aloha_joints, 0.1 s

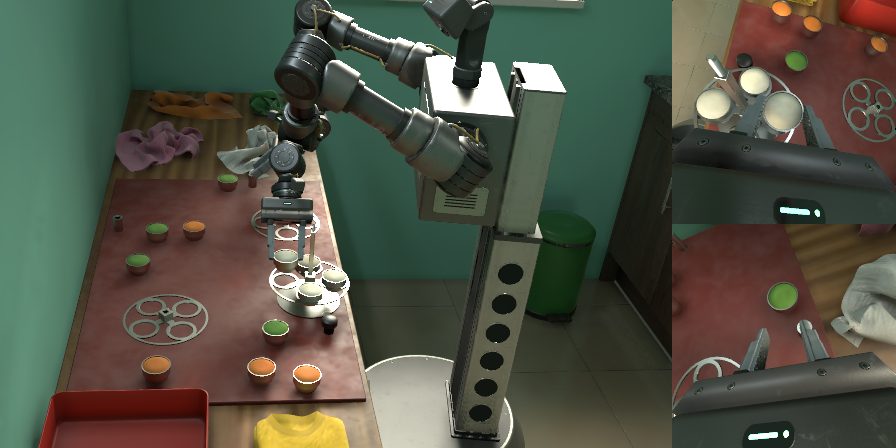R joints 108 18 -129 130 -65 -50 17, 539 -182 78, 71 4 -71, 5 -100 0, 43. L joints 122 0 -143 122 -75 22 104, 419 307 127, -8 70 -71, 99 11 0, 51. Torso joints 660. Base. Camera 321 1813 1083, 0 -87 -50, -100 -4 8
[2.128, -0.001, -2.492, 2.124, -1.303, 0.375, 1.817, 0.47, 1.890, 0.322, -2.257, 2.268, -1.134, -0.877, 0.292, 0.39, 0.660, 0.000, 0.000, 0.000]

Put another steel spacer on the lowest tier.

[2.127, -0.001, -2.492, 2.124, -1.303, 0.375, 1.818, 0.40, 1.865, 0.369, -2.233, 2.227, -1.196, -0.854, 0.327, 0.39, 0.661, 0.000, 0.000, 0.000]
